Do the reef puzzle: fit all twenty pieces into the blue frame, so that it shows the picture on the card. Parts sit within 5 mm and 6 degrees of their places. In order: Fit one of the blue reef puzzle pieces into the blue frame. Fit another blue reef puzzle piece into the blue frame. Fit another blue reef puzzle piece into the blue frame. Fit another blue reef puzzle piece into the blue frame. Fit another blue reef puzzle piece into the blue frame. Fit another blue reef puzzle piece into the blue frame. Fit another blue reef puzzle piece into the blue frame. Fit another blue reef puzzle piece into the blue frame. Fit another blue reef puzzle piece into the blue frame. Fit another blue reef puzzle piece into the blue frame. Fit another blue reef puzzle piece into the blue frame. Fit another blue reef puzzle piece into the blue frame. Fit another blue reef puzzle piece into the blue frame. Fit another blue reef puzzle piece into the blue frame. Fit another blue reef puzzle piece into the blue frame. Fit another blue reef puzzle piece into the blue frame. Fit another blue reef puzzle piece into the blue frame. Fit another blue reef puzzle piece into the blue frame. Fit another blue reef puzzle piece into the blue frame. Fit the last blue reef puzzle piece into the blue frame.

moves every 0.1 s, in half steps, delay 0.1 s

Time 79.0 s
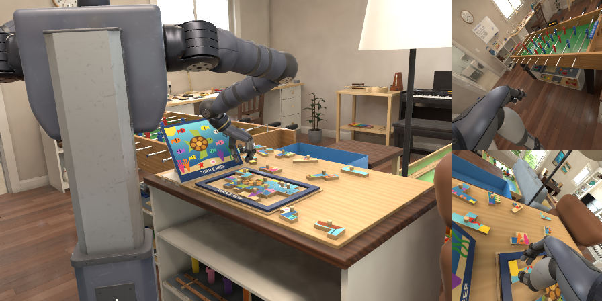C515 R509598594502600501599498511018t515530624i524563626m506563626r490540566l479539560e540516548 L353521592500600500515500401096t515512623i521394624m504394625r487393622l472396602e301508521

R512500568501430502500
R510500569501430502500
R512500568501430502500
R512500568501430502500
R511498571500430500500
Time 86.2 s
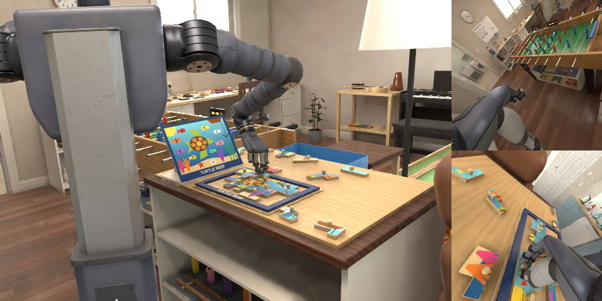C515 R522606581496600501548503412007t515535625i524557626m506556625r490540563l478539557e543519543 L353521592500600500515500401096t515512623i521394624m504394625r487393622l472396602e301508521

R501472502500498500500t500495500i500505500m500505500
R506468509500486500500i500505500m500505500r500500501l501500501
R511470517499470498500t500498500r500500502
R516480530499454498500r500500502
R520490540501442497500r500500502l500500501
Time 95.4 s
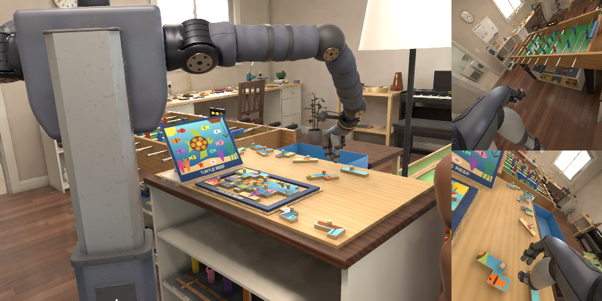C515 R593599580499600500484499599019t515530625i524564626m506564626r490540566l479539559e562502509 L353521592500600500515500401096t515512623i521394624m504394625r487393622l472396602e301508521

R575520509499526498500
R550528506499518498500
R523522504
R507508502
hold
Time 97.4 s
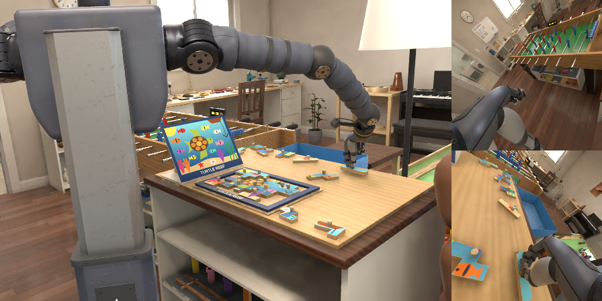C515 R605604582500600500498500600005t515537624i524557626m506558625r490541564l479539558e559512516 L353521592500600500515500401096t515512623i521394624m504394625r487393622l472396602e301508521

R461448487500448500500
R449472486498430501500
R445492485498424501500
R443500486501422502500
R442500484501420502500
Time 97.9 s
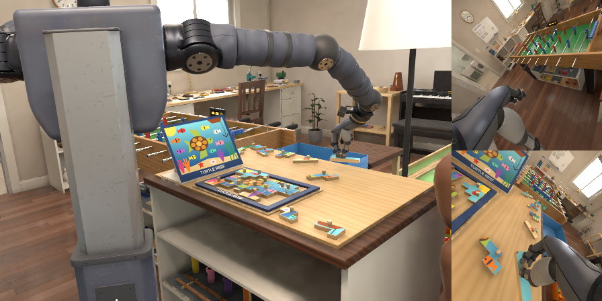C515 R592595578500600500440500580005t515537624i524557626m506558625r490541564l479539558e560507514 L353521592500600500515500401096t515512623i521394624m504394625r487393622l472396602e301508521

R441500482498420501500
R441500482498422501500
R442500484500422500500e493506526
R442500484500420500500e492498524
R442500484498422501500
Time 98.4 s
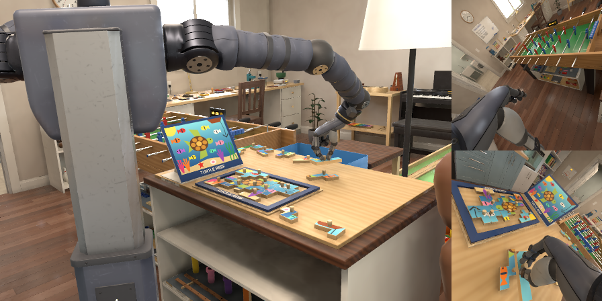C515 R578595574501600501403501525005t515537624i524557626m506558625r490541564l479539558e559509519 L353521592500600500515500401096t515512623i521394624m504394625r487393622l472396602e301508521

R442500484498422501500t499502499r500500499l500500499
R442500484498422501500
R444500483498422501500
R444500483498422501500
R444500483500424500500
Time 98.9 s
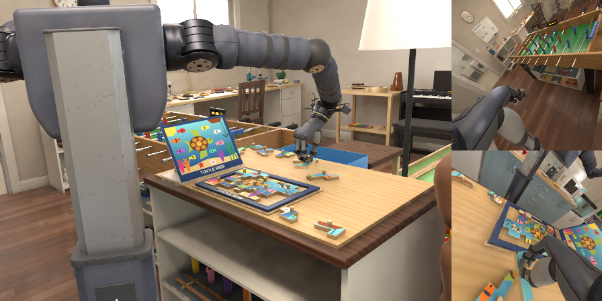C515 R561595569500600500415500447005t514537624i524557626m506558625r491541563l479539557e557508522 L353521592500600500515500401096t515512623i521394624m504394625r487393622l472396602e301508521

R443498486500424500500
R444498483498422501500
R444500483498422501500
R444502483500424500500
R447506486500430500500
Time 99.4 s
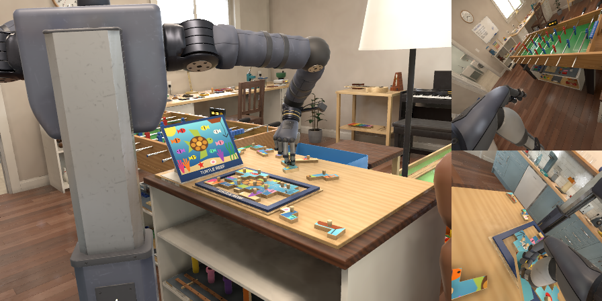C515 R547595565500600500466500406005t514537624i524557626m506558625r491541563l479539557e557507523 L353521592500600500515500401096t515512623i521394624m504394625r487393622l472396602e301508521

R456512487498440501500
R473526491498462501500
R488534496500484500500e491508521
R495526498500496500500
hold
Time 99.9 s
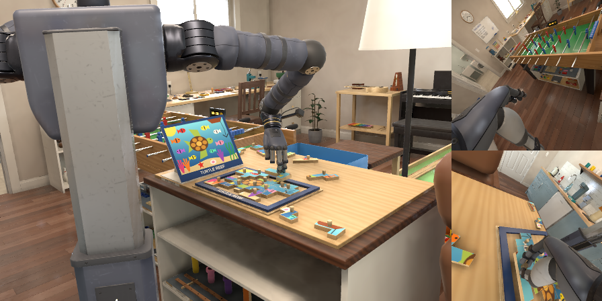C515 R539601563500600500504500400005t514537624i524557626m506558625r491541563l479539557e555509527 L353521592500600500515500401096t515512623i521394624m504394625r487393622l472396602e301508521

hold
Rt501502500
hold
hold
R503502503496500501500
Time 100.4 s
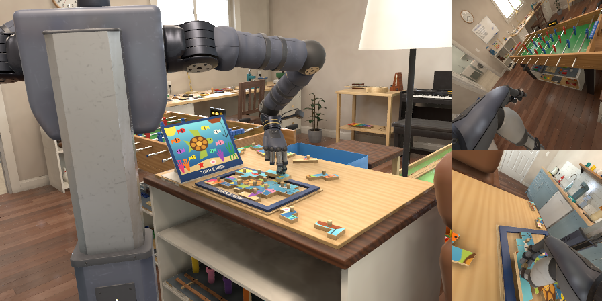C515 R539601562500600500504500400005t515537624i524557626m506558625r491541563l479539557e555509527 L353521592500600500515500401096t515512623i521394624m504394625r487393622l472396602e301508521

R504506505493498505500
R502508506493498505500
R501510502
R500510500
R500512500
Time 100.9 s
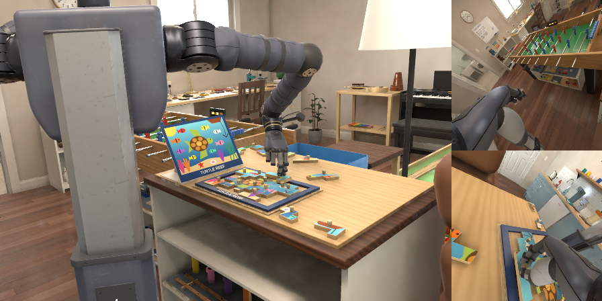C515 R540603563498600496505496400005t515537625i524557626m506558625r491541563l479539557e554511530 L353521592500600500515500401096t515512623i521394624m504394625r487393622l472396602e301508521

R500510500
R500510500
R500510500
R500508500
R500506500500502500500
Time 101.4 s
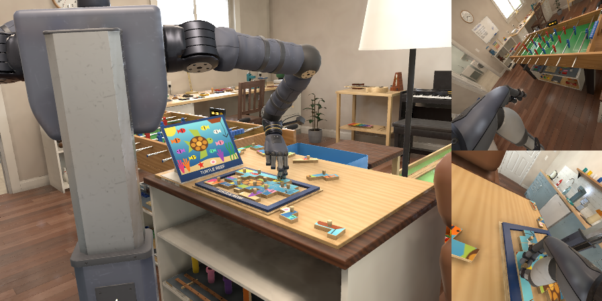C515 R540606563498600496505496400005t515537625i524557626m506558625r491541563l479539557e553512531 L353521592500600500515500401096t515512623i521394624m504394625r487393622l472396602e301508521

hold
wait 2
R500500500
R500498500t500501500i500499500
Rt500499500i500501500m500501500
R500494500t500498500i500502500m500503500
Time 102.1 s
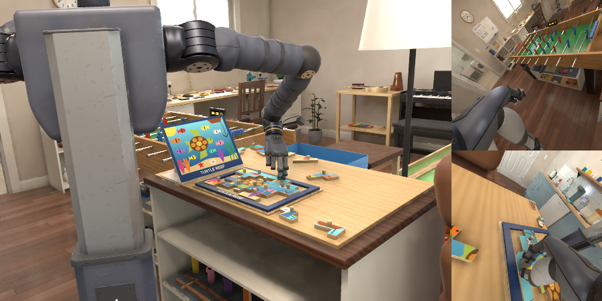C515 R540606563498600496504496400006t515537625i524557626m506558625r491541563l479539557e553512531 L353521592500600500515500401096t515512623i521394624m504394625r487393622l472396602e301508521

R500484500t500496500i500504500m500504500
R503474501500498500500t500495500i500505500m500505500
R511468517500486500500t500495500i500505500m500503500r500500502l500500501
R522468539500470500500l500500502
R535478562500454500500
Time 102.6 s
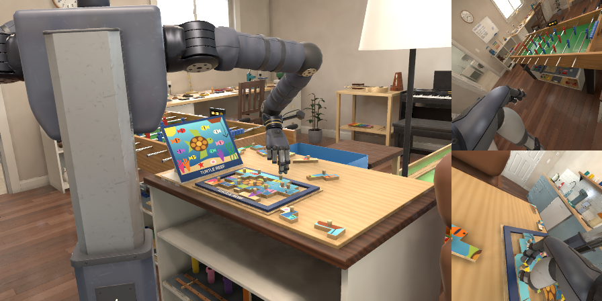C515 R542600567498600496515497401018t515531625i524563626m506564625r491541564l478539558e553510531 L353521592500600500515500401096t515512623i521394624m504394625r487393622l472396602e301508521

R543492576502444499500r500500502
R545500581502442499500l501500501
R547500581502440499500
R548500580504440499500
R548500580504440499500
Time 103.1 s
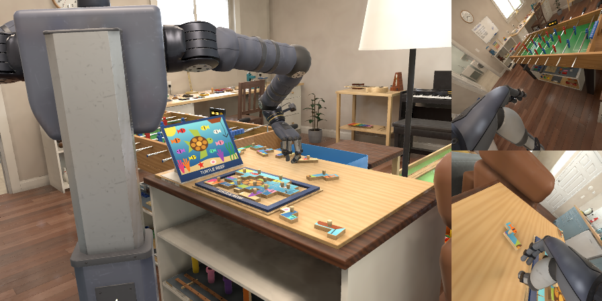C515 R553598586499600497559498419019t515530625i524563626m506564625r491541566l479539559e548512539 L353521592500600500515500401096t515512623i521394624m504394625r487393622l472396602e301508521

R547500581504438499500
R547500582504438499500
R547502581502440499500
R548502580502440499500
R548502578504442500500
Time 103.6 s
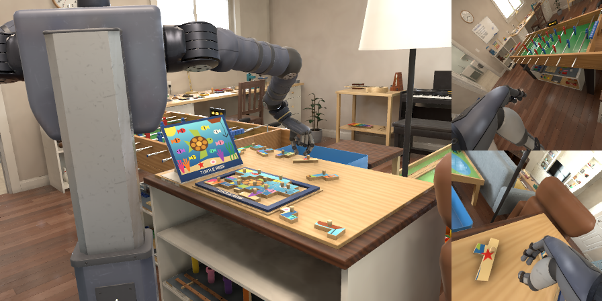C515 R567598610500600498595499469019t515530625i524563626m506564625r491541566l479539559e541513547 L353521592500600500515500401096t515512623i521394624m504394625r487393622l472396602e301508521

R543506571504446500500
R532520554503458501500
R521530537502472499500
R512522519502486499500
R505510507502494499500
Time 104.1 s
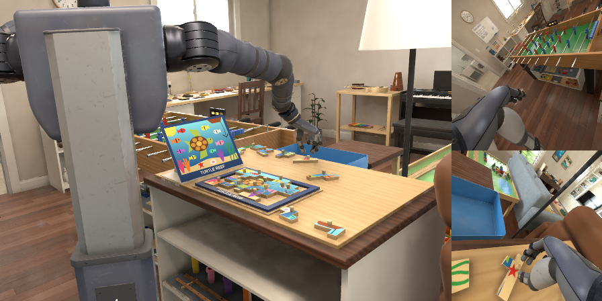C515 R575603623500600499600500501019t515530625i524563626m506564625r491541566l479539559e536517551 L353521592500600500515500401096t515512623i521394624m504394625r487393622l472396602e301508521

R500502500
hold
hold
R498512501
R497522499t500505500i500495500m500496500
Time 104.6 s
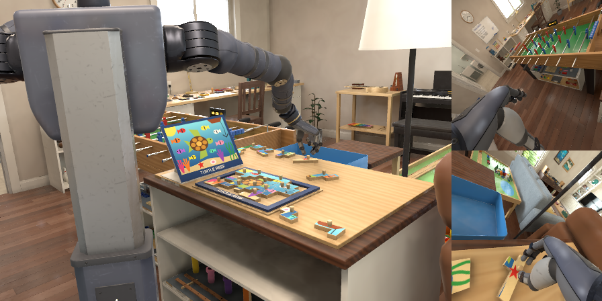C515 R575603623500600500600500502019t515530625i524563626m506564625r491541566l479539559e536518551 L353521592500600500515500401096t515512623i521394624m504394625r487393622l472396602e301508521

R497522499t500506500i500494500m500495500
R500516500t500506500i500494500m500495500
Rt500506500i500494500m500495500
R499502498t500505500i500494500m500495500
Rt500501499i500498499m500499499
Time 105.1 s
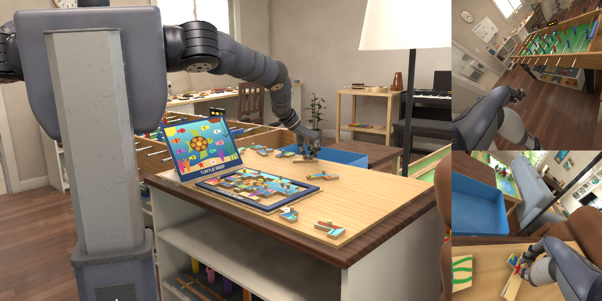C515 R575608623500600500600500502005t515537625i524556626m506557626r491541566l479539559e534521552 L353521592500600500515500401096t515512623i521394624m504394625r487393622l472396602e301508521

Rt501503499i499498499m500499499r499500499l500500499
R500496500r499500498
R500468500t501504499l500500498
R496440495500502500500r500500498
R472436472500508500500e548442468
